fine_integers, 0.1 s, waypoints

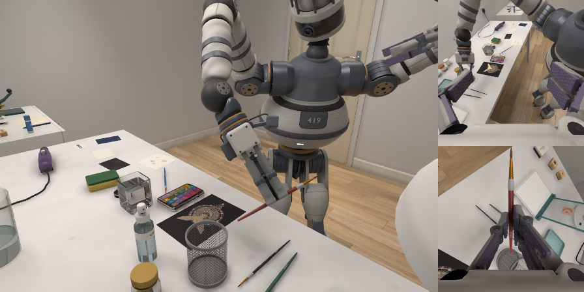R 509 -194 156, 40 51 -77, 90 -4 44, 7. L 318 74 406, -30 -84 -44, -91 40 -14, 120. Camera 984 -281 445, -93 -4 -37, -4 100 -1
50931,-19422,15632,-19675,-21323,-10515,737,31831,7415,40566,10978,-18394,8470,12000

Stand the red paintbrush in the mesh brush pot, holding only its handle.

52083,-20478,17294,-20869,-19233,-11888,4,31841,7399,40560,10998,-18363,8459,12000
